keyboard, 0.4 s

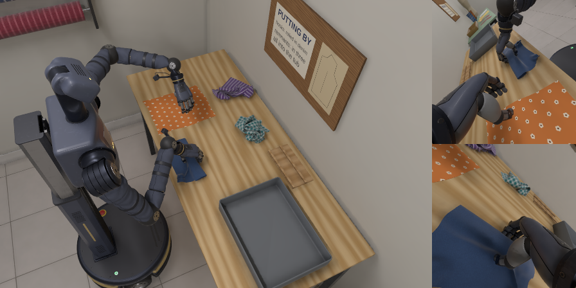R -109 1397 982, 0 100 0, 89 0 46, 46, tips 15 15 124, 21 76 125, 4 76 125, -12 75 121, -28 77 109. L -162 1292 1229, 0 100 0, -46 0 89, 40, tips 15 -19 124, 21 -74 125, 4 -75 125, -12 -75 122, -28 -76 109. Base. Camera 1414, 1 79 61, 100 -1 0

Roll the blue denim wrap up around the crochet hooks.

R> x16 thumb 0 1 -1 index 0 -4 -1 middle 0 1 -1 ring 0 -4 0 little 0 -7 0
